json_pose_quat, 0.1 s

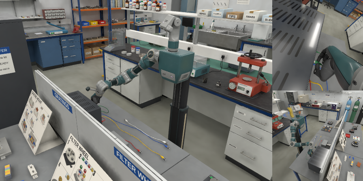R 525 -368 107, 26 13 -96, -18 -97 -18, 1, tips 17 35 106, 19 55 108, 7 46 63, -11 43 55, -22 42 50. Base. Camera 1209 961 946, -59 -69 -42, -77 64 1
{"arm": {"position": [0.525, -0.368, 0.107], "rotation": [0.079, -0.984, 0.101, -0.124], "gripper": 0.001, "thumb": [0.017, 0.035, 0.106], "index": [0.019, 0.055, 0.108], "middle": [0.007, 0.046, 0.063], "ring": [-0.011, 0.043, 0.055], "little": [-0.022, 0.042, 0.050]}, "base": [0.000, 0.000, 0.000]}

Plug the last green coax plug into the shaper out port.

{"arm": {"position": [0.532, -0.367, 0.107], "rotation": [0.078, -0.982, 0.116, -0.125], "gripper": 0.000, "thumb": [0.020, 0.051, 0.097], "index": [0.022, 0.040, 0.098], "middle": [0.007, 0.046, 0.062], "ring": [-0.011, 0.043, 0.056], "little": [-0.021, 0.042, 0.051]}}
